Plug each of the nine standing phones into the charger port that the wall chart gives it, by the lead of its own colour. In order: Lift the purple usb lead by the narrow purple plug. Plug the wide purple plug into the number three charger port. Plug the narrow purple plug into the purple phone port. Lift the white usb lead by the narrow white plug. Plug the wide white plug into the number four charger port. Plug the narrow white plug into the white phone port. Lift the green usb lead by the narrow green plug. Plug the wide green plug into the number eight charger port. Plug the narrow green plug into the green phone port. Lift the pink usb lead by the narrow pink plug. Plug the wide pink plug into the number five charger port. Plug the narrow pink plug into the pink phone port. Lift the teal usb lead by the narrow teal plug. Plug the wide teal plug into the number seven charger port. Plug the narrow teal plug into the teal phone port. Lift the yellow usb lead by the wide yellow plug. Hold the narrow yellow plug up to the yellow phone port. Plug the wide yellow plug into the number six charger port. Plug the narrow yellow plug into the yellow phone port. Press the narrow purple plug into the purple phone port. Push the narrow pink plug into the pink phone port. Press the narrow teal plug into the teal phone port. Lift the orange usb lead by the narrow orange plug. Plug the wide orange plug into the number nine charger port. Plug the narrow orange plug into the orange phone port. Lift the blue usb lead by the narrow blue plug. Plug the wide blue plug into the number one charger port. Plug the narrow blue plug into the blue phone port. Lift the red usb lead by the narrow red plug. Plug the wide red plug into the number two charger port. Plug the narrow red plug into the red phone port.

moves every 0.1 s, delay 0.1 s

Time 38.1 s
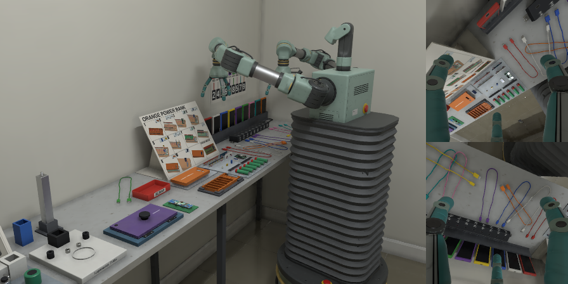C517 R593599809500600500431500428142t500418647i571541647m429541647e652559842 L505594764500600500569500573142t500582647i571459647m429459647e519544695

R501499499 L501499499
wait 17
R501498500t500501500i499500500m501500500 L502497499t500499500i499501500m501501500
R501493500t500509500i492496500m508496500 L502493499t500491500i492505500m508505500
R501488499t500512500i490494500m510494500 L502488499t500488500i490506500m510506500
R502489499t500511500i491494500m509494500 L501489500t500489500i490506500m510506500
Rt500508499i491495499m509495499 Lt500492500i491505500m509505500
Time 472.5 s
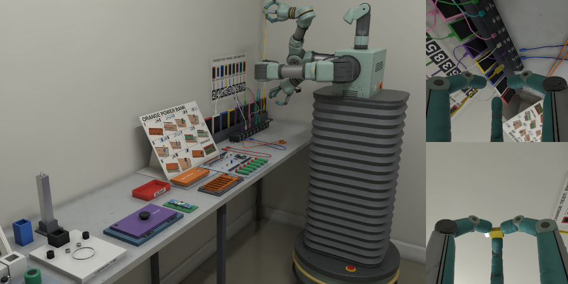C517 R566492823417493555467586462017t500483632i514506630m485509632e615553830 L582608813439568540557573462035t500526633i522487632m478487632e561562751

hold
hold
hold
hold
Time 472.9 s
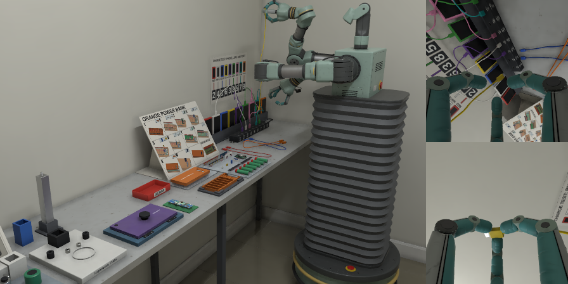C517 R566492823417493555467586462017t500483632i514506630m485509632e616553830 L582609813439568541557573462035t500526633i522487632m478487632e560562751

R502499498
hold
hold
hold
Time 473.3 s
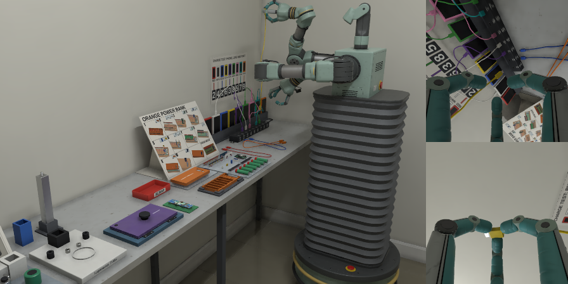C517 R566492823417493555467586462017t500483632i514506630m485509632e615553830 L582609813439568541557573462035t500526633i522487632m478487632e560562750

hold
hold
hold
hold
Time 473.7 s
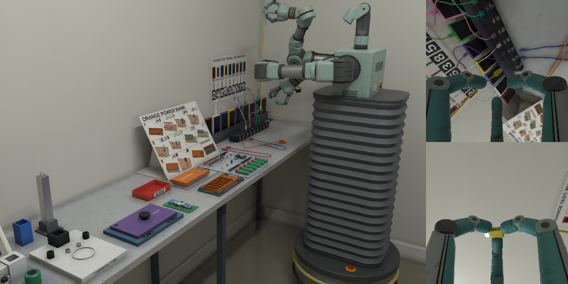C517 R566492823417493555467586462017t500483632i514506630m485509632e615553830 L582609813439568540557573462035t500526633i522487632m478487632e560562750

hold
hold
hold
hold
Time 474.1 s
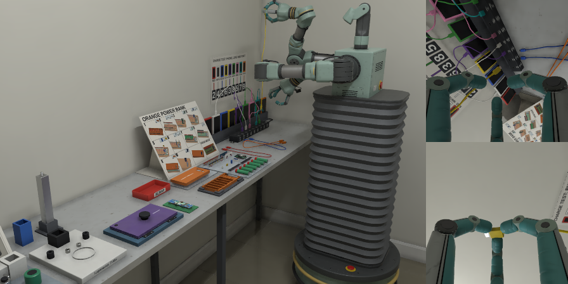C517 R566492823417493555467586462017t500483632i514506630m485509632e615553830 L582609813439568540557573462035t500526633i522487632m478487632e560562750

hold
hold
hold
hold
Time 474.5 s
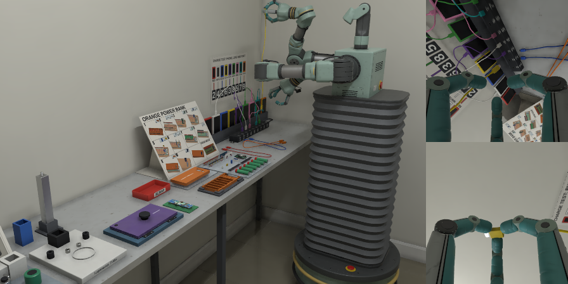C517 R566492823417493555467586462017t500483632i514506630m485509632e615553830 L582609813439568540557573462035t500526633i522487632m478487632e560562750

hold
hold
hold
hold
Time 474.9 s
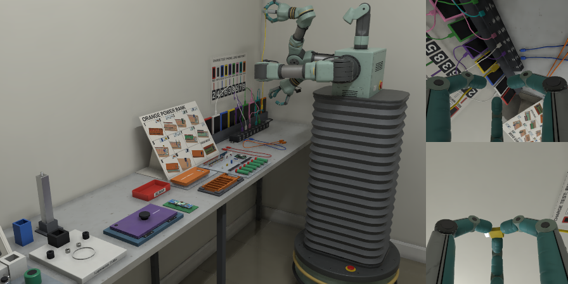C517 R566492823417493555467586462017t500483632i514506630m485509632e615553830 L582609813439568540557573462035t500526633i522487632m478487632e560562750

hold
hold
hold
hold
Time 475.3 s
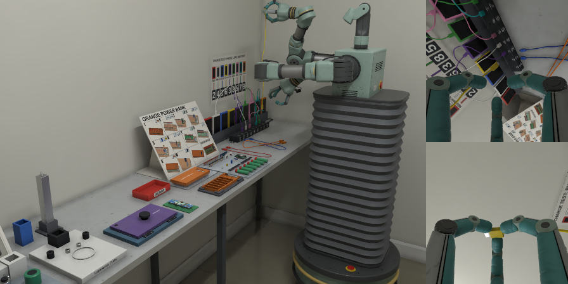C517 R566492823417493555467586462017t500483632i514506630m485509632e615553830 L582609813439568540557573462035t500526633i522487632m478487632e560562750

hold
hold
hold
hold
